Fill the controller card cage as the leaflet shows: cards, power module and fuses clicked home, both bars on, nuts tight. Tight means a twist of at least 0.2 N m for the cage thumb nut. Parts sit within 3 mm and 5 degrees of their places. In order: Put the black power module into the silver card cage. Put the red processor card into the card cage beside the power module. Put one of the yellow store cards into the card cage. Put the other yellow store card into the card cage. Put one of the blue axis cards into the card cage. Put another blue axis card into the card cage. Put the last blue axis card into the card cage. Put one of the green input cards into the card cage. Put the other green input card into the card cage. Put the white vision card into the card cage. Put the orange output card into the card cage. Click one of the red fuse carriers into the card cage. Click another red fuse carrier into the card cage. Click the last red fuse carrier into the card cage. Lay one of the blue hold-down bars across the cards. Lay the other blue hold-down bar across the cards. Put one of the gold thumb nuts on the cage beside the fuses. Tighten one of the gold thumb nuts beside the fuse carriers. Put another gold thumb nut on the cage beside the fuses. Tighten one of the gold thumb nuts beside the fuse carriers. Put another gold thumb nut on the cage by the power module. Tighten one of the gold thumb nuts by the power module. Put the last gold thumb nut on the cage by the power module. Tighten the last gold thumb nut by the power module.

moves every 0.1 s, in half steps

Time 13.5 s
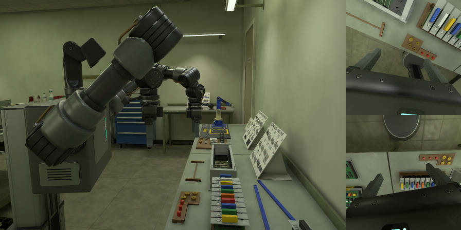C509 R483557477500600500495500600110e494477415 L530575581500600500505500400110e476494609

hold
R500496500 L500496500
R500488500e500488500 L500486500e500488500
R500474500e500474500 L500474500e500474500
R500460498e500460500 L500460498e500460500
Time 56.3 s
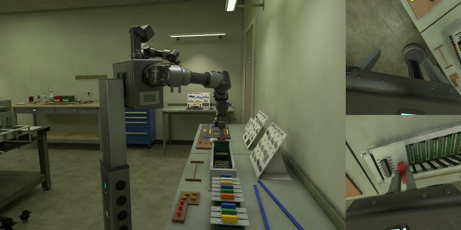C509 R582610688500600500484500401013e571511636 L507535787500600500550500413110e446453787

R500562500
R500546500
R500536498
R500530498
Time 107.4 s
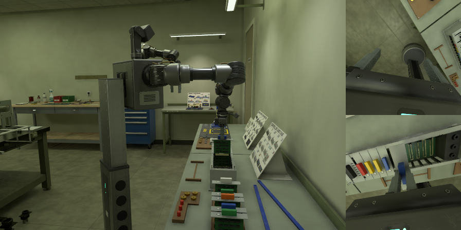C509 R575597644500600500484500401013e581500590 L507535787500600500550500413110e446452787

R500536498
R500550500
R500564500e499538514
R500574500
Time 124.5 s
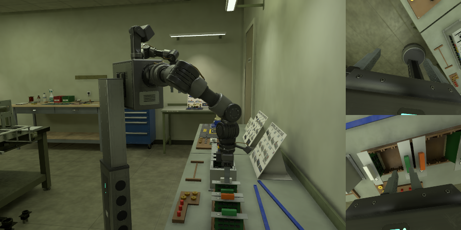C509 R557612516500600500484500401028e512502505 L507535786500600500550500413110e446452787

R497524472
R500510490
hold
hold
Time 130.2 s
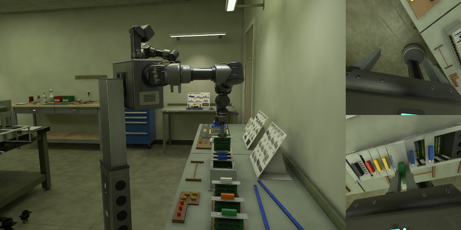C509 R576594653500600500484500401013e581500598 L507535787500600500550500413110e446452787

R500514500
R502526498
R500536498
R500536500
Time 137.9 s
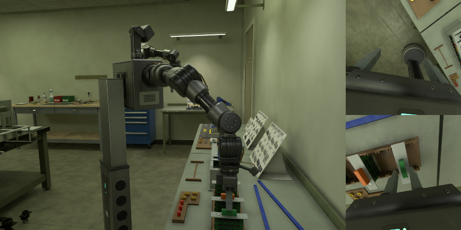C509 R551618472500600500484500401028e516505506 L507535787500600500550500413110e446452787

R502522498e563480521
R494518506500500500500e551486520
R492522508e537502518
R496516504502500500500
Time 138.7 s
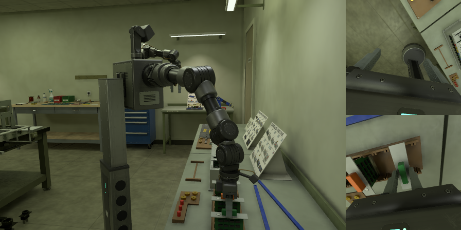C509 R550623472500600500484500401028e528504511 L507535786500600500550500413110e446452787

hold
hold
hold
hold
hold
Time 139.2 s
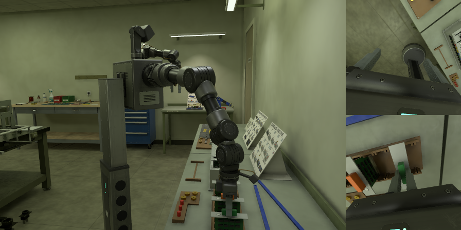C509 R550623472500600500484500401014e528504511 L507535787500600500550500413110e446452787

R500468500
R500434500
R496400500
R496384502
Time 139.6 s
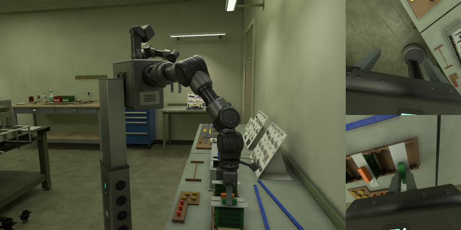C509 R550610472500600500484500401013e520496507 L507535786500600500550500413110e446452787

R498376504
R503382512
R508410546
R512442584
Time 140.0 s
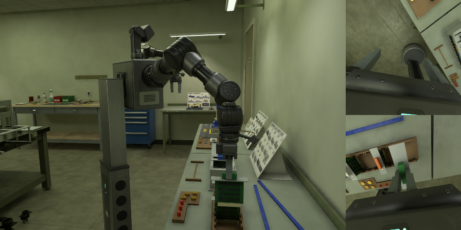C509 R551589478500600500484500401013e511481506 L507535787500600500550500413110e446452787

R515474611
R516490617
R516498621e494500498
R516500621
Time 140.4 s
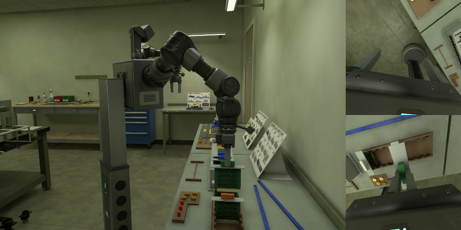C509 R554587501500600500484500401013e508476507 L507535787500600500550500413110e446452787

R518500621
R518502619
R518500619
R516500621
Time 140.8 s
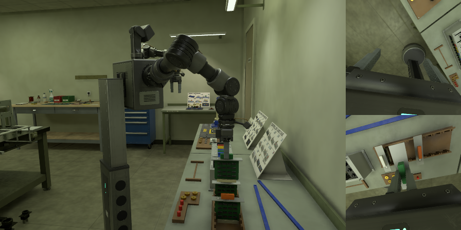C509 R558587525500600500484500401013e512479507 L507535787500600500550500413110e446452787

R516500623
R516500621
R518500619
R518500621
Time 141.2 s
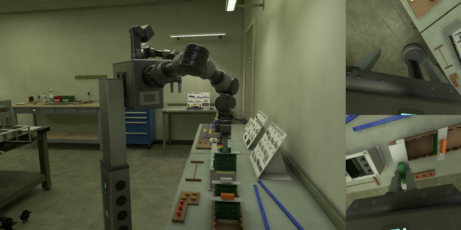C509 R561587549500600500484500401013e523487510 L507535787500600500550500413110e446452787

R518500621
R516500615
R513500593
R509500568
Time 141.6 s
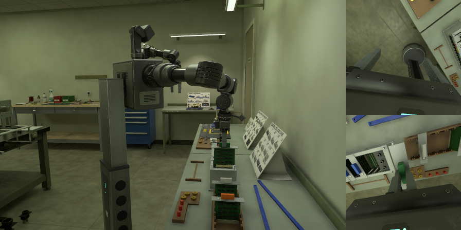C509 R564587570500600500484500401013e538501517 L507535787500600500550500413110e446452787

R507500552
R504500548e542524530
R505500556e550508540
R512498580e571498563
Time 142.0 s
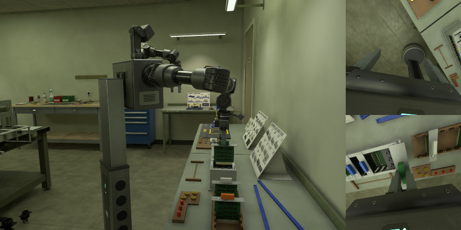C509 R565587580500600500484500401013e547506523 L507535786500600500550500413110e446452787

R517498605e588498588
R520498619e593492604
R518500623e588482612
R516504619e580472620
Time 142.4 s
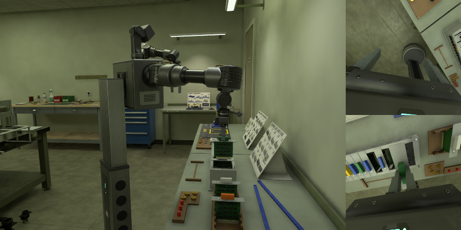C509 R569588604500600500484500401013e565504543 L507535787500600500550500413110e446452787

R513510609e566468617 Le498500500
R508528576e546476586
R504542540e525492555
R501534512e509500522
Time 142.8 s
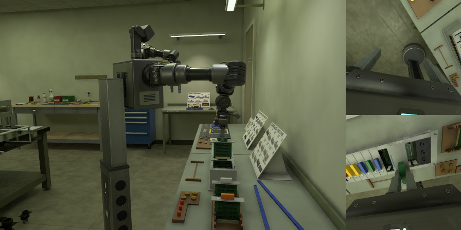C509 R571594617500600500484500401013e574500561 L507535787500600500550500413110e446452787

Re504500506
hold
R500498498
hold
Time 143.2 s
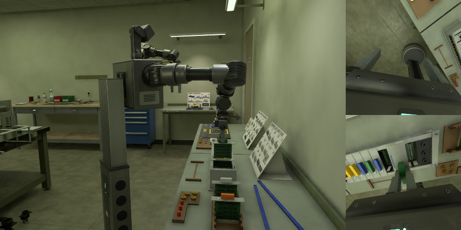C509 R571594617500600500484500401013e575500562 L507535786500600500550500413110e446452787

R500508502
R500522500
R500532500
R500534498
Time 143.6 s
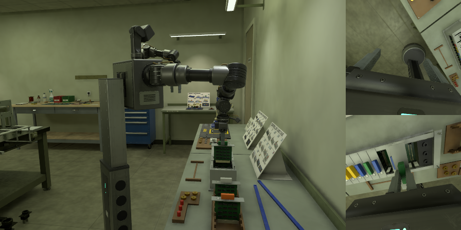C509 R571599617500600500484500401013e575502563 L507535787500600500550500413110e446452787

R500542500
R500558500500500498500
R500570500
R500578500
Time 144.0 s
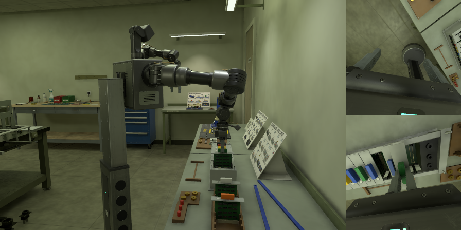C509 R571611617500600500484500401014e575509565 L507535787500600500550500413110e446452787

R502568500e501536518
R502552500e501526514
R500538498
R500530498
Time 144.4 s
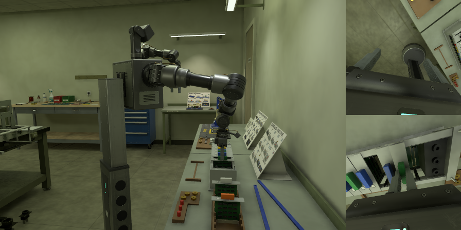C509 R571620617500600500484500401013e575515567 L507535787500600500550500413110e446452787

R502526498
R502526498
R502524498
hold
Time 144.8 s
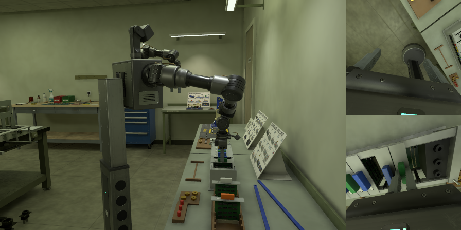C509 R571622617500600500484500401014e575517568 L506535787500600500550500413110e446452787

hold
hold
R502506498
R502498498
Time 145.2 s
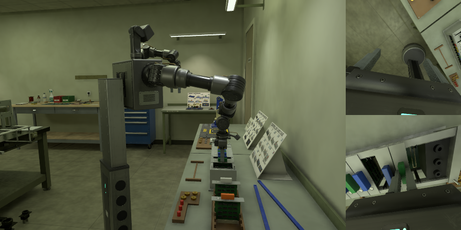C509 R571622617500600500484500401013e575517568 L506535787500600500550500413110e446452787

R502496498
hold
hold
hold
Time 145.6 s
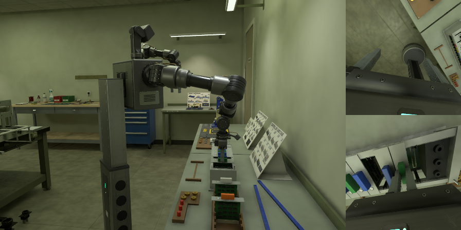C509 R571622617500600500484500401013e575517567 L507535787500600500550500413110e446452787

hold
R500498500500500500515
R500500500
hold
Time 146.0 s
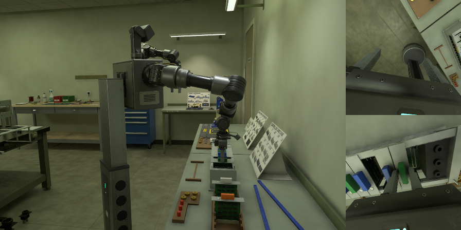C509 R571622617500600500484500401028e575517567 L507535787500600500550500413110e446452787

hold
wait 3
R500470498
R497442488
R494434458
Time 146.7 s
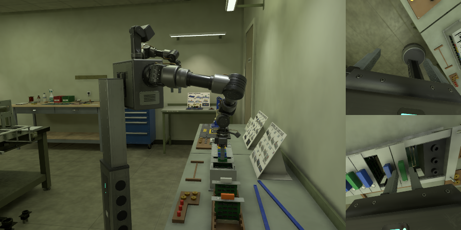C509 R571617616500600500484500401028e575514565 L507535787500600500550500413110e446452787

R488450422
R487472395
R486490385
R486500383
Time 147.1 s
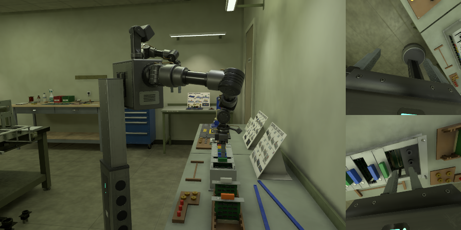C509 R568610598500600501484501401028e566509546 L507535787500600500550500413110e446452787

R484502383
R484500385
R484500385
R486500383
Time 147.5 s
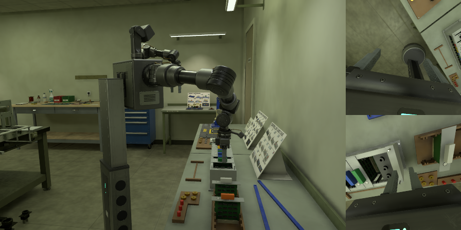C509 R565610575500600500484500401028e551507527 L507535787500600500550500413110e446452787

R486500383
R486500383
R487502389
R490516414e444494469
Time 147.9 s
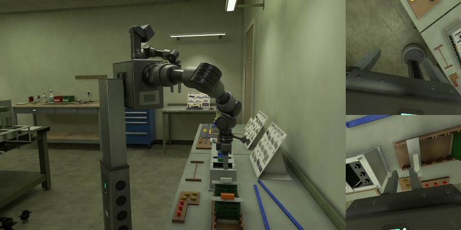C509 R563611552500600501484501401028e533503514 L507535786500600500550500413110e446452787

R493528446498498500500e473502487
R497524474
R502510492
hold
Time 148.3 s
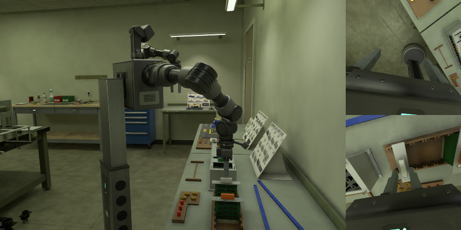C509 R562615545500600500485500401028e530504512 L507535787500600500550500413110e446452787

hold
hold
hold
R498518502
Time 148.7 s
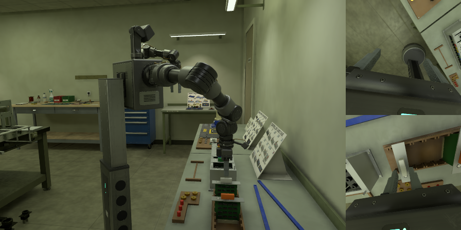C509 R562615545500600500485500401028e530504512 L507535787500600500550500413110e446452787

R500536502500502500500
R500544500
R500540500
R498524500
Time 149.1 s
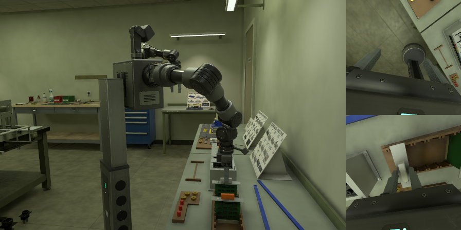C509 R562622545500600500484500401028e535505515 L507535787500600500550500413110e446452787

hold
hold
R500500500500500500472
hold
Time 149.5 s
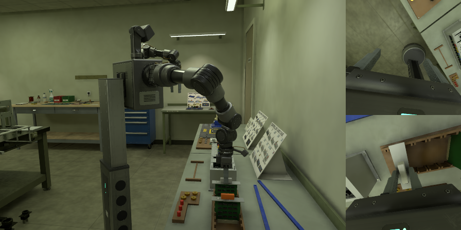C509 R562623545500600500484500401028e536506515 L507535787500600500550500413110e446452787

hold
hold
hold
hold
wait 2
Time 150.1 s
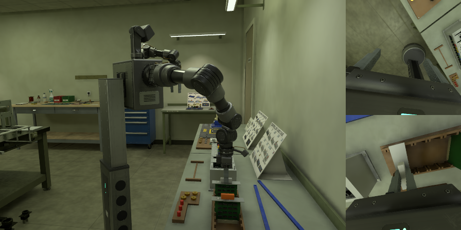C509 R562623545500600500484500401013e536506516 L507535787500600500550500413110e446452787

R500470500
R500438500
R500406500
R498392500
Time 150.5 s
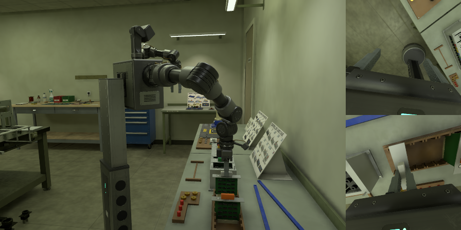C509 R562613545500600500484500401013e529503512 L507535787500600500550500413110e446452787

R498386502500500500500
R500388508
R504408536
R509434568
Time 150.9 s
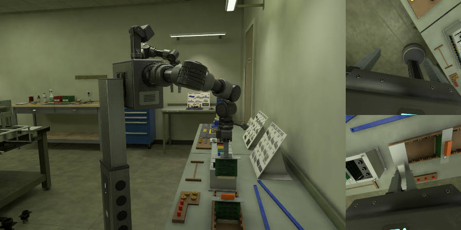C509 R562592547501600500484500401013e522501508 L507535786500600500550500413110e446452787

R515464595
R515486609
R516498615
R514500615
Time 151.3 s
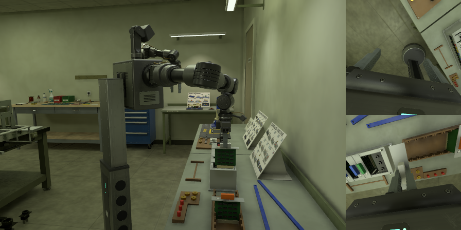C509 R565587568500600500484500401013e539502517 L507535787500600500550500413110e446452787

R514500615
R514498615
R514498615e593492596
R514500615e587472606 Le500500500
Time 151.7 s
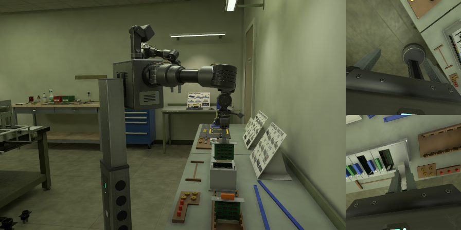C509 R567587591500600500484500401013e558503534 L507535786500600500550500413110e446452787

R516498615e582456612
R516498615e572456621
R516498613e560466617
R515500611e548484620
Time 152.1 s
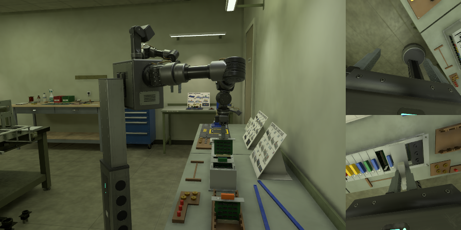C509 R571587613500600500484500401013e573495558 L507535787500600500550500413110e446452787

R515504611e540492612
R513512605
R508528574
R504542538
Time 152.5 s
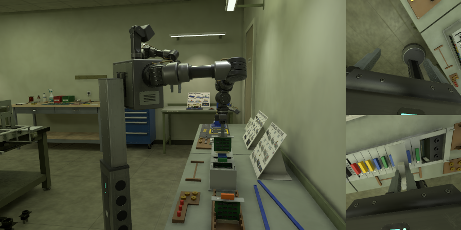C509 R573590633500600499484499401013e579495579 L507535787500600500550500413110e446452787

R501534512
hold
hold
R500498498
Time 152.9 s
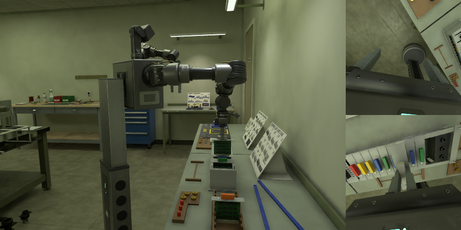C509 R574595635500600500484500401013e580499581 L507535786500600500550500413110e446452787

hold
R500506500
R500520498
R500530498
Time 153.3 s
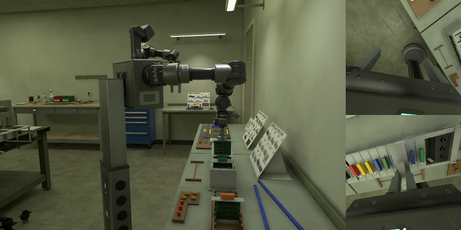C509 R574596635500600500484500401013e580500581 L507535787500600500550500413110e446452787

R500534498
R500542500
R500558500
R498570500
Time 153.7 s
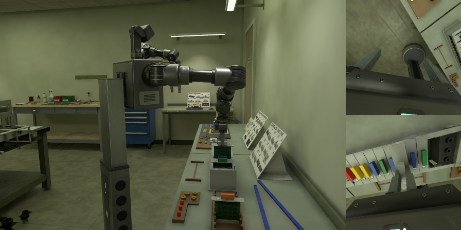C509 R574605635500600500484500401013e580506582 L507535787500600500550500413110e446452787

R500578498
R500570498e497544514
R500552500e497532512
R500540500e498520508
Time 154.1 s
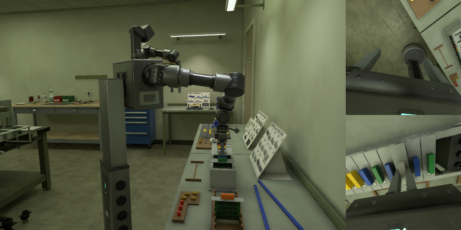C509 R574618635500600500484500401013e579514585 L507535787500600500550500413110e446452787

R500532498
R500528498
R500526498
R500524498
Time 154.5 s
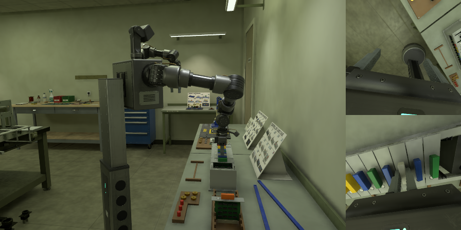C509 R573622635500600500484500401014e579517586 L507535787500600500550500413110e446452787

hold
hold
hold
R502506498
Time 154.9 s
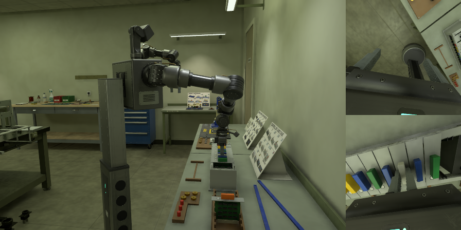C509 R573622635500600500484500401013e579517586 L506535787500600500550500413110e446452787

R502498498
R502496498
hold
hold
